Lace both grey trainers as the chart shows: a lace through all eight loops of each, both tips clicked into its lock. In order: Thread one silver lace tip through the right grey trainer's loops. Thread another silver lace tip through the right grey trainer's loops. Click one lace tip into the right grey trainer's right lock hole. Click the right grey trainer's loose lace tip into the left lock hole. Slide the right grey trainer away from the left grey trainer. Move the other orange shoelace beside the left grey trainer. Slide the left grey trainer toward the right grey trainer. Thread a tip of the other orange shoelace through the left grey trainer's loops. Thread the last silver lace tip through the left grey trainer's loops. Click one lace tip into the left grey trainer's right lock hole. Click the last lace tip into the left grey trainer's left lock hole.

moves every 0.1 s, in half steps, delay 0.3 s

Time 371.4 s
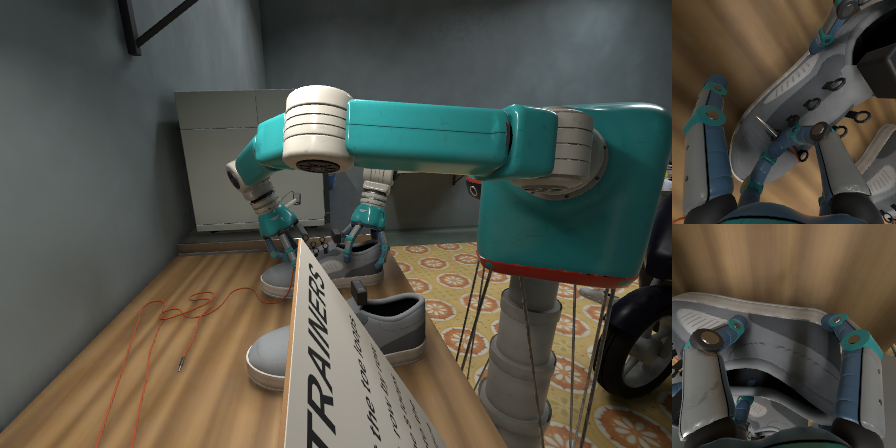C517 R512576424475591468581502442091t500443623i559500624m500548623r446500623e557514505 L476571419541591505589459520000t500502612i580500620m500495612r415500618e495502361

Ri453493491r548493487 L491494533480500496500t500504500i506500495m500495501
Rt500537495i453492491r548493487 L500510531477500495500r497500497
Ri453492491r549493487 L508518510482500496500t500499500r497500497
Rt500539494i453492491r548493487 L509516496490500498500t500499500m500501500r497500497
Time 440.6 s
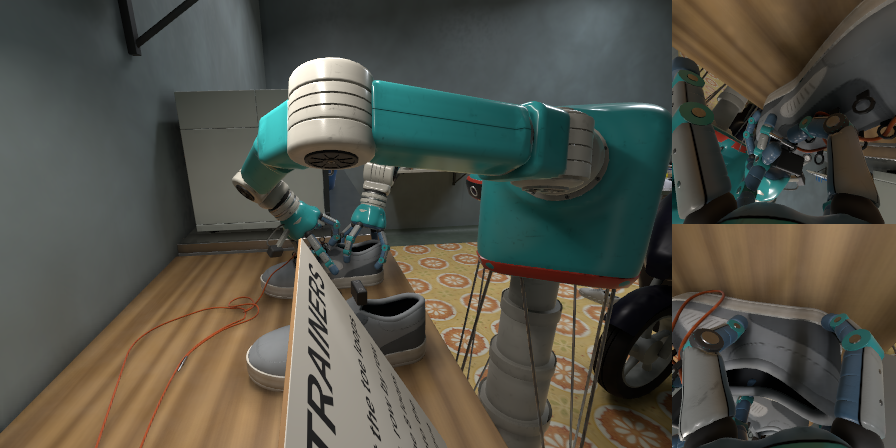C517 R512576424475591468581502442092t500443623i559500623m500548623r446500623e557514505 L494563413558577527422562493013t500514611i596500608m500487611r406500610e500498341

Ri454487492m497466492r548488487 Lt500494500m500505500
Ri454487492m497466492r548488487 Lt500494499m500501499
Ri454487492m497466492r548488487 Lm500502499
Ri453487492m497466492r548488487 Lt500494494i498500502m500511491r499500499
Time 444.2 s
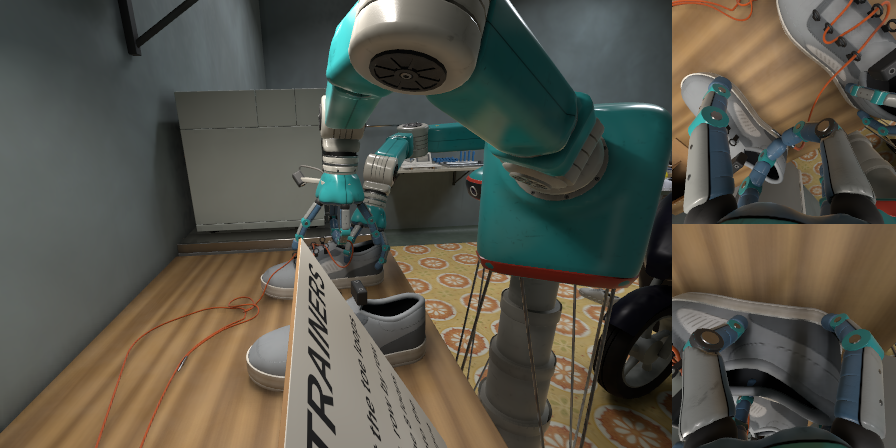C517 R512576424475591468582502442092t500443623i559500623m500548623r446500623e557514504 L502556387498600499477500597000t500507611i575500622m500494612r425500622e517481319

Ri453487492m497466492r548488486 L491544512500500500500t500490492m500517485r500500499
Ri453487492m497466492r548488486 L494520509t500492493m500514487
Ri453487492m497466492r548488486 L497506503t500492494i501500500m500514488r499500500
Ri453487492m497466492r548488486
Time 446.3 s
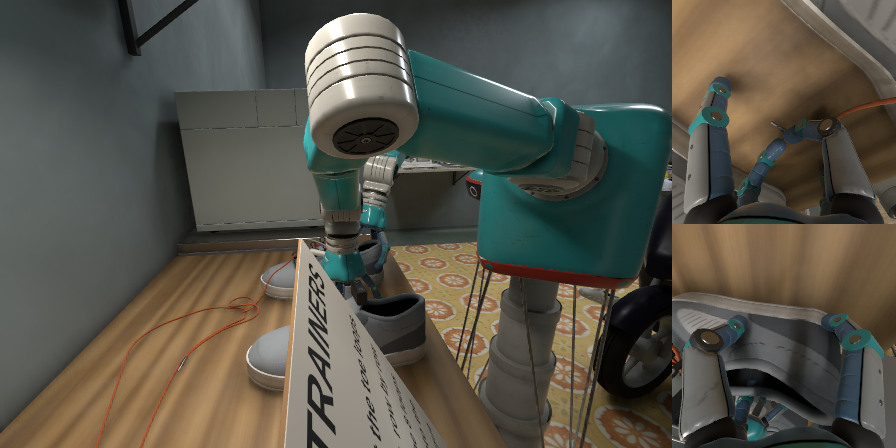C517 R512576424475591468582502442092t500443623i559500623m500548623r446500623e557514504 L502585389500600500478500598005t500510612i575500622m500492612r425500622e506492328

Ri453487492m497466492r548488486 Lr492500494
Ri453487492m497466492r548488486 L502494500i506500495r493500494
Ri453487492m497466492r548488486 L500480500r494500495
Ri453487492m497466492r548488486 L500462500r497500497
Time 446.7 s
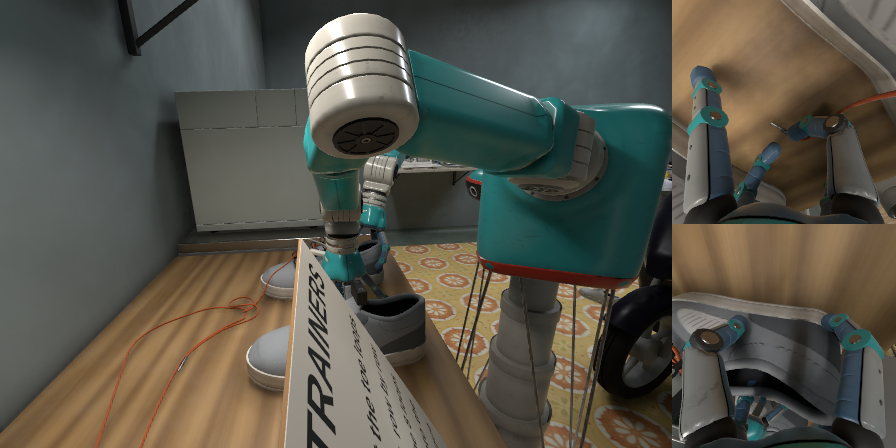C517 R512576424475591468582502442092t500443623i559500623m500548623r446500623e557514504 L502585389500600500478500598016t500515612i589500615m500486612r411500615e506492328

Ri453487492m497466492r548488486 L502454498r497500497
Ri453487492m497466492r548488486 L502454498r498500498e514474493
Ri453487492m497466492r548488486 L500470500r498500498e507482497
Ri453487492m497466492r548488486 L500486500
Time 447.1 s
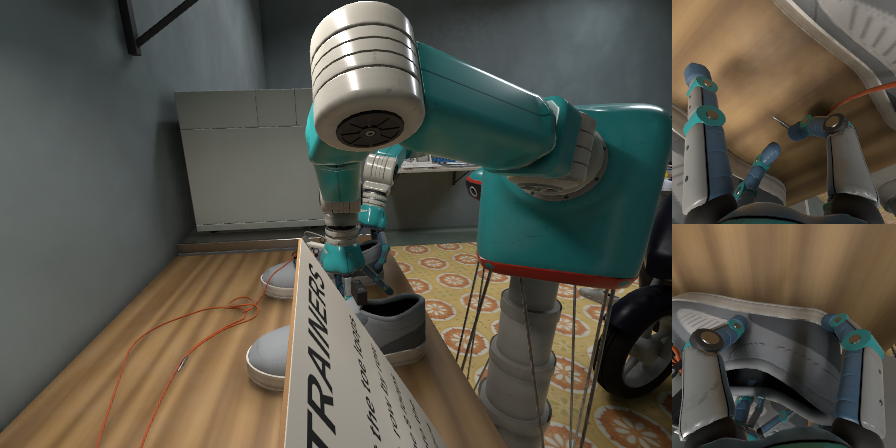C517 R512576424475591468582502442092t500443623i559500623m500548623r446500623e557514504 L502580389500600500478500598016t500515612i591500613m500485612r406500611e508491327

Rt500537494i453487492m497466492r548488486
Rt500536495i453487492m497466492r548488486 L502498498
Ri453487492m497466492r548488486
Ri453487492m497466492r548488486
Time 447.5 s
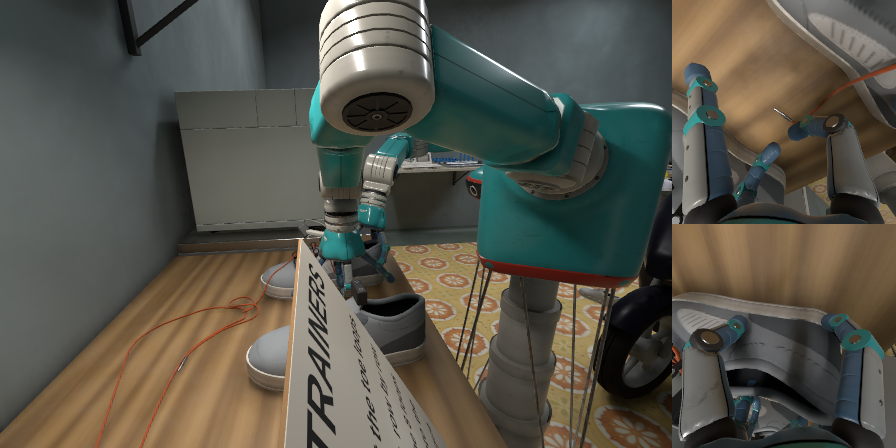C517 R512576424475591468582502442092t500443623i559500623m500548623r446500623e557514504 L502575389500600500478500598016t500515612i591500613m500485612r404500609e509487326

Ri453487492m497466492r548488486
Ri453487492m497466492r548488486 L500494500
Ri453487492m497466492r548488486 L498480500
Ri453487492m497466492r548488486 L494460499
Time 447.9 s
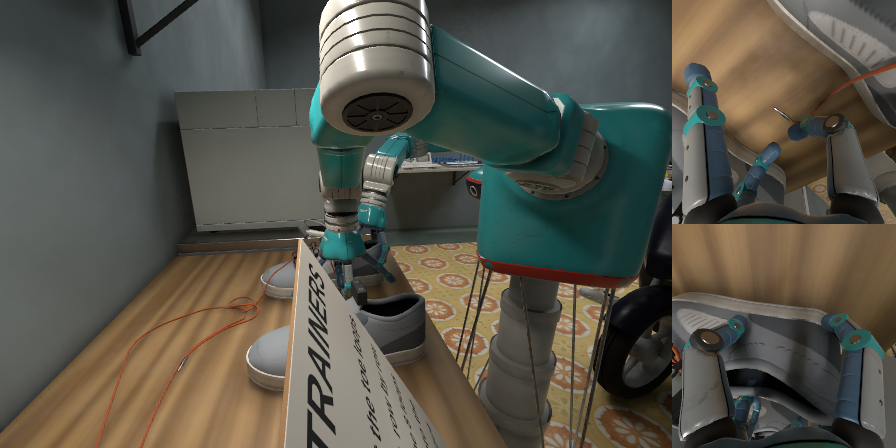C517 R512576424475591468582502442092t500443623i559500623m500548623r446500623e557514504 L502575389500600500478500598016t500515612i591500613m500485612r404500608e510487326

Ri453487492m497466492r548488486 L488434497
Ri453487492m497466492r548488486 L482414498500498500500
Ri453487492m497466492r548488486 L478404499
Ri453487492m497466492r548488486 L469412500498498500500m500500499
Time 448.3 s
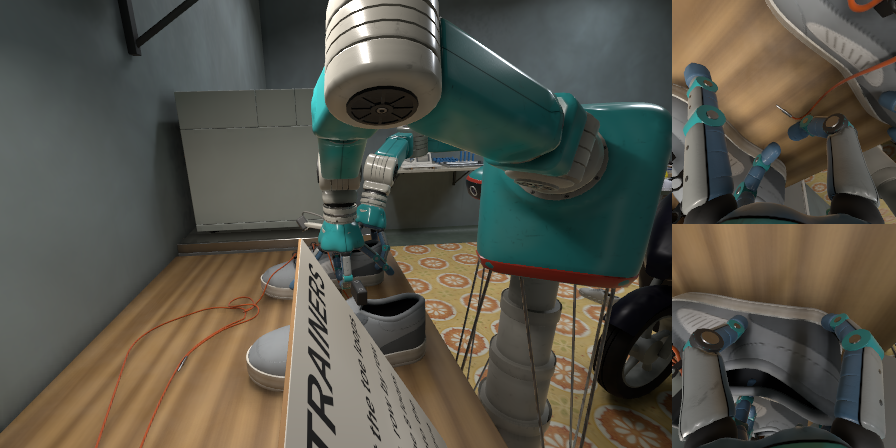C517 R512576424475591468582502442092t500443623i559500623m500548623r446500623e557514504 L501570389500600500478500598016t500515612i591500613m500485612r404500608e511486324

Ri453487492m497466492r548488486 L449434497498494500500
Ri453487492m497466492r548488486 L425458498500488500500e494488517
Rt500537494i453487492m497466492r548488486 L404482498500486500500
Rt500536495i453487492m497466492r548488486 L394494498500484502500
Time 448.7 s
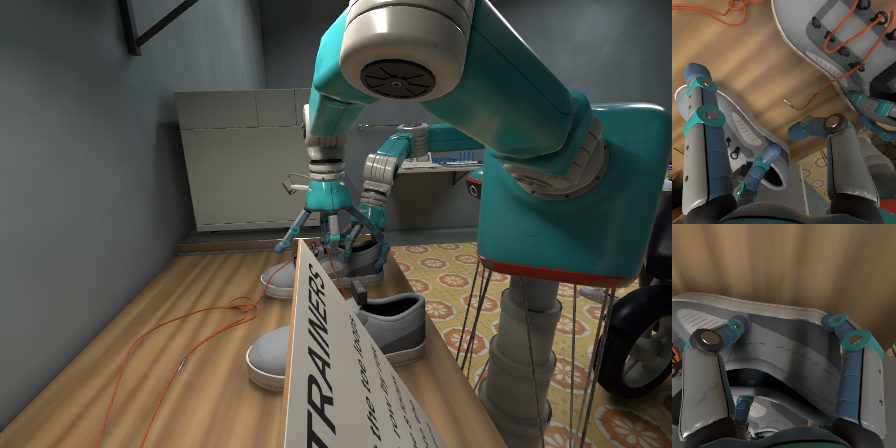C517 R512576424475591468582502442092t500443623i559500623m500548623r446500623e557514504 L493550388500600500476500597016t500515612i591500613m500486611r404500608e515480322

Ri453487492m497466492r548488486 L392500497500484502500
Ri453487492m497466492r548488486 L394498498500484502500
Ri453487492m497466492r548488486 L396498498500484502500
Ri453487492m497466492r548488486 L394498498500482502500
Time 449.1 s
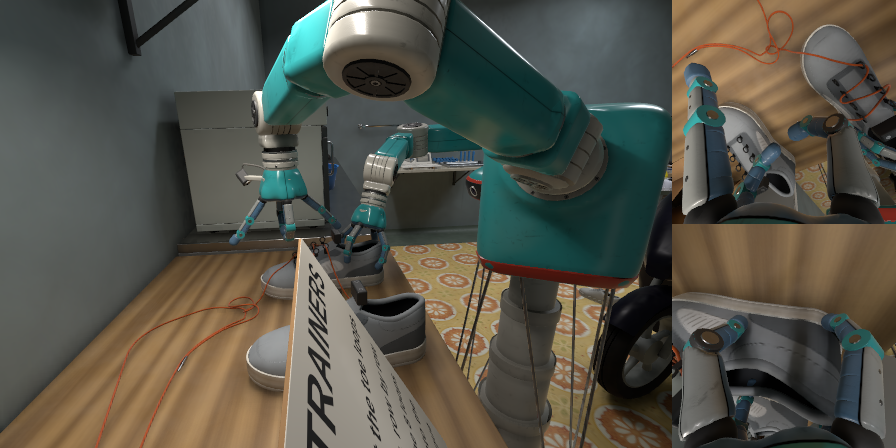C517 R512576424475591468582502442092t500443623i559500623m500548623r446500623e557514504 L474548388500600500466500594016t500515612i591500613m500486611r404500608e512480327

Ri453487492m497466492r548488486 L396498496500482502500e465518568
Ri453487492m497466492r548488486 L400500497500484502500
Ri453487492m497466492r548488486 L409510497500486502500
Ri453487492m497466492r548488486 L427530497500488502500
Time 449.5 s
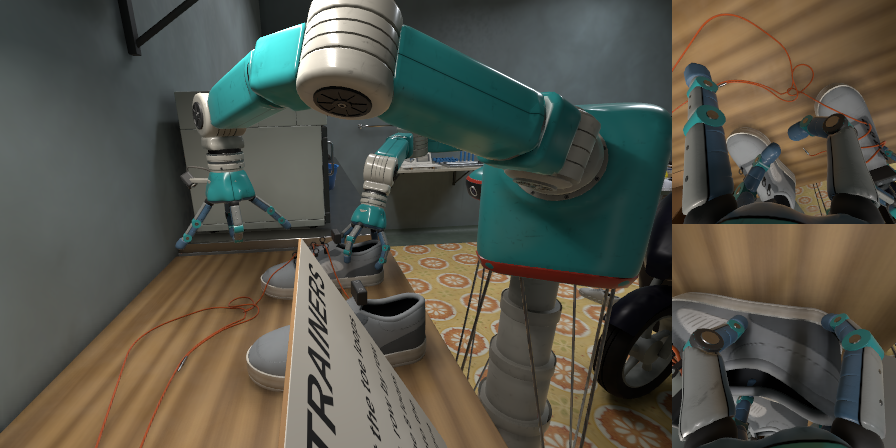C517 R512576424475591468582502442092t500443623i559500623m500548623r446500623e557514504 L451548388501600500455500589016t500515612i591500613m500486611r404500608e505484338

Ri453487492m497466492r548488486 L453560498
Ri453487492m497466492r548488486 L478584497
Ri453487492m497466492r548488486 L493594496
Ri453487492m497466492r548488486 L498584498
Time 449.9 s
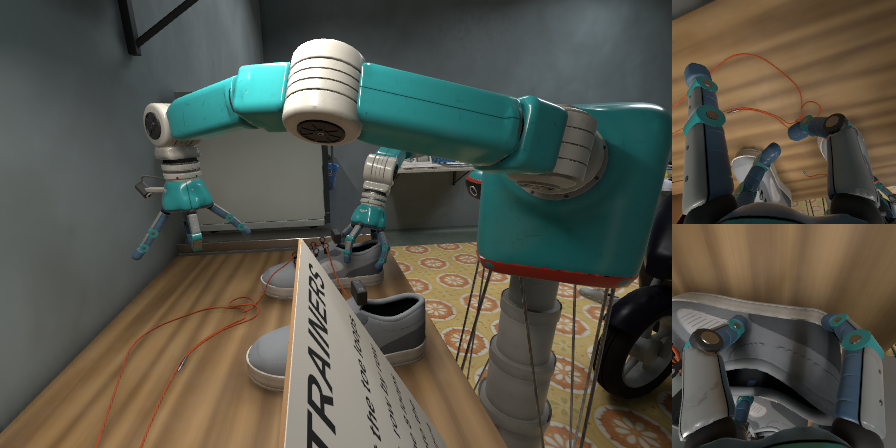C517 R512576424475591468582502442092t500443623i559500623m500548623r446500623e557514504 L434553388500600500447500585016t500515612i591500613m500486611r404500608e498491353

Ri453487492m497466492r548488486 L502562500
Ri453487492m497466492r548488486 L502536500
Ri453487492m497466492r548488486 L500514500
Ri453487492m497466492r548488486
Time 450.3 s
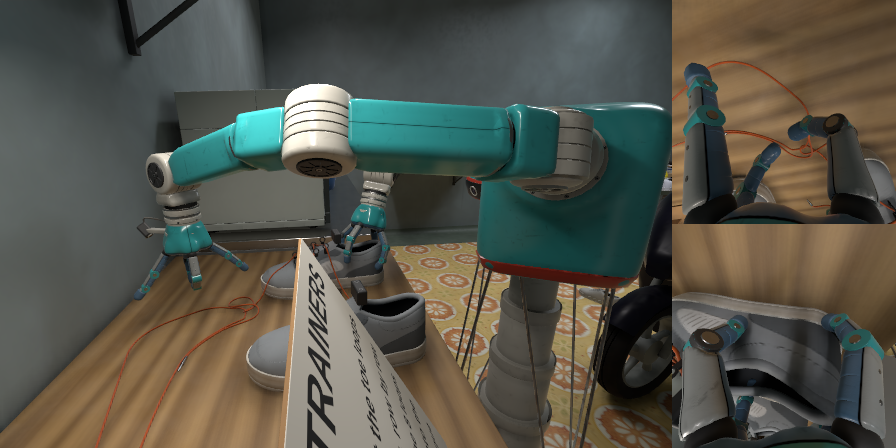C517 R512576424475591468582502442092t500443623i559500623m500548623r446500623e557514504 L432572388500600500446500584016t500515612i591500613m500486611r404500608e496502357

Ri453487492m497466492r548488486
Ri453487492m497466492r548488486
Ri453487492m497466492r548488486 L502498500
Ri453487492m497466492r548488486 L499504504504498501500
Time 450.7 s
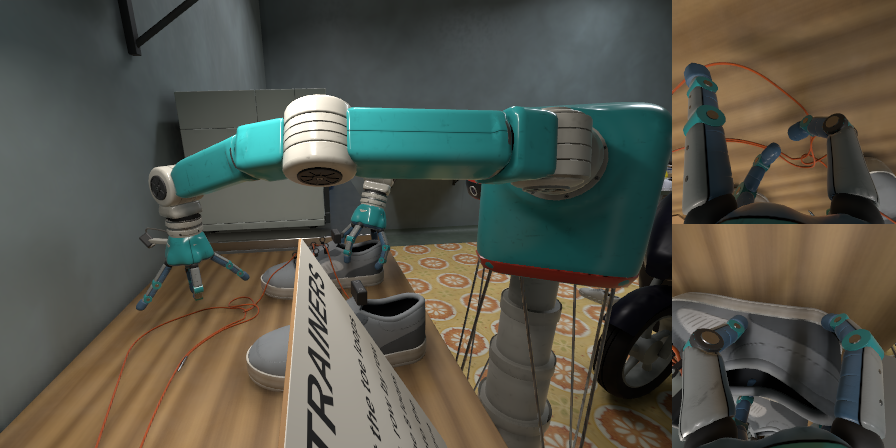C517 R512576424475591468582502442092t500443623i559500623m500548623r446500623e557514504 L432575388500600500446500584016t500515612i591500613m500486611r404500608e495505357

Ri453487492m497466492r548488486 L494516509509500504500
Ri453487492m497466492r548488486 L488530516514500509500
Ri453487492m497466492r548488486 L486540517516500512500
Ri453487492m497466492r548488486 L488542516514500509500
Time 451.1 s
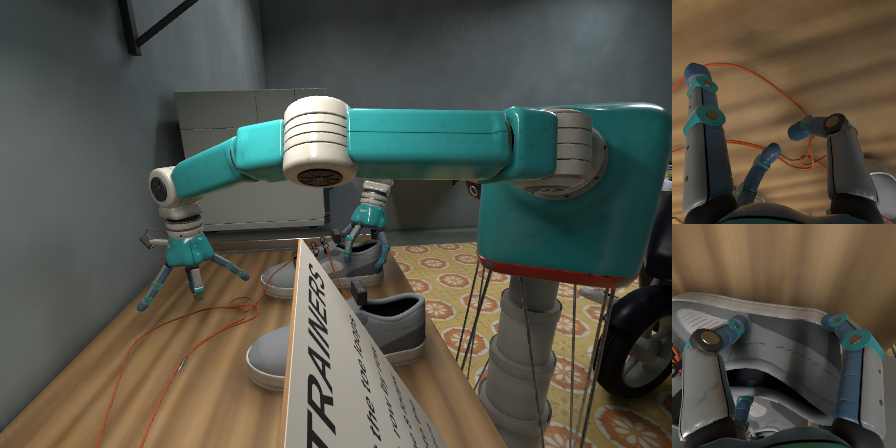C517 R512576424475591468582502442092t500443623i559500623m500548623r446500623e557514504 L431577389498600503446496584016t500515612i591500613m500486611r404500608e495506357

Ri453487492m497466492r548488486 L491534512509500506500
Ri453487492m497466492r548488486 L496520507
Ri453487492m497466492r548488486 L500510502502500502500
Ri453487492m497466492r548488486
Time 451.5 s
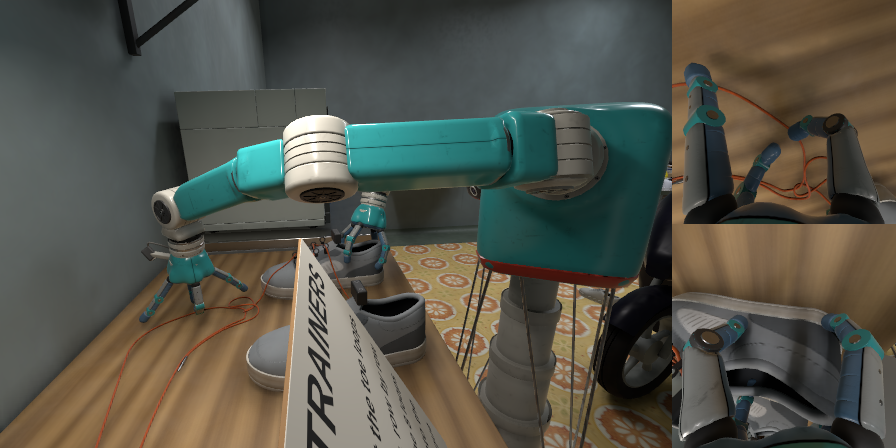C517 R512576424475591468582502442092t500443623i559500623m500548623r446500623e557514504 L428585392493599512447486583016t500515612i591500613m500486611r404500608e495511357

Ri453487492m497466492r548488486
Ri453487492m497466492r548488486 L502498500
Ri453487492m497466492r548488486
Ri453487492m496466492r548488486
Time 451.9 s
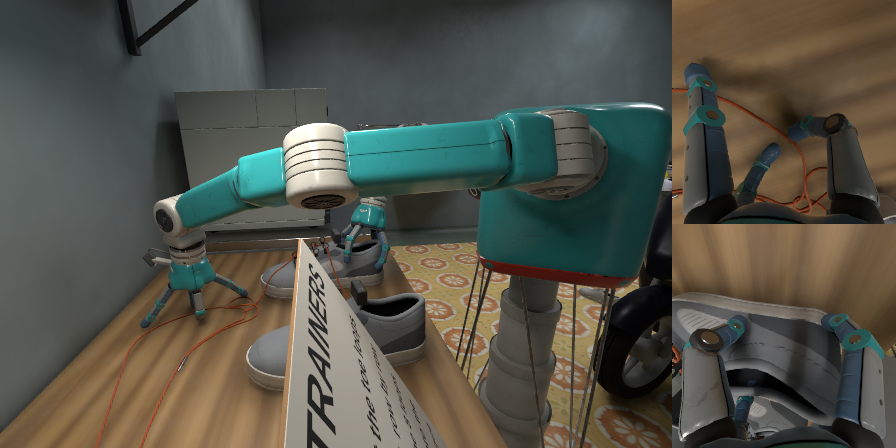C517 R512576424475591468582502442092t500443623i559500623m500548623r446500623e557514504 L428588393491599513447484583016t500515612i591500613m500486611r404500608e495513357

Ri453487492m496466492r548488486 Lt500498499i506500495m500501500
Ri453487492m496466492r548488486 Lt500494499m500505500
Ri453487492m496466492r548488486 Lt500495500
Ri453487492m496466492r548488486 L500498500t500495500i502500498m500505500
